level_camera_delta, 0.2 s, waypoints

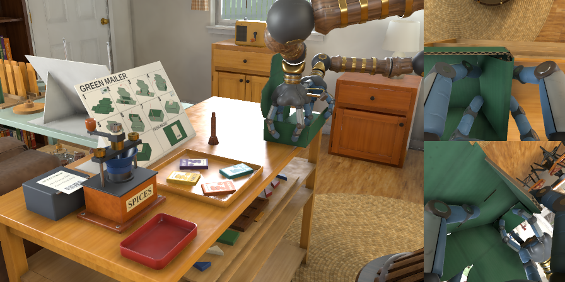R 363 481 1519, -37 54 -75, -24 -84 -49, 119, tips 0 -48 178, 86 0 177, 0 90 179, -90 1 178. L 271 497 1335, 0 100 0, 30 0 -95, 70, tips 0 44 179, 45 0 179, 0 -46 179, -45 0 179. Base. Camera 537, 0 37 93, 100 0 0

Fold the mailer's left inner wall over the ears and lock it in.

R500503500500500500507t500491503i497500500m500500500r505499501 L500507499500500500499t500500500i500500500m499500500r500500500 B500500500
